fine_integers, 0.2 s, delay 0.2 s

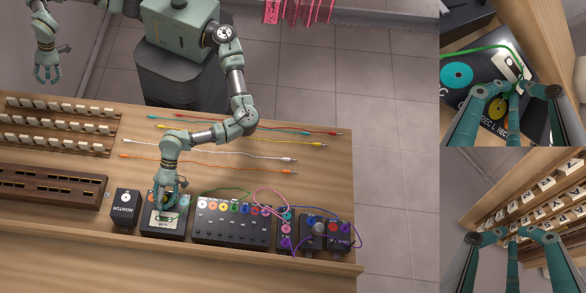R 501 -327 188, 32 -9 -94, 72 67 18, 22, tips 0 -19 147, 17 9 146, -16 9 147. L 706 308 65, 71 18 -68, 66 17 73, 15, tips 0 21 147, 12 -4 145, -12 -4 146. Base. Camera 1126 744 1511, -44 -22 -87, -47 88 1
50085,-32695,18838,11483,25585,708,2191,0,-1886,14713,1665,949,14648,-1636,936,14655,70558,30805,6517,15316,19783,8592,1474,0,2136,14688,1152,-416,14534,-1173,-433,14566,0,0,0

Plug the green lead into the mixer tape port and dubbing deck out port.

50082,-32692,18834,11488,25590,719,2180,0,-1871,14708,1642,934,14725,-1631,963,14641,69387,30053,7705,13946,21194,9189,0,0,2133,14615,365,-429,14243,-449,-556,14329,-6,-19,-4
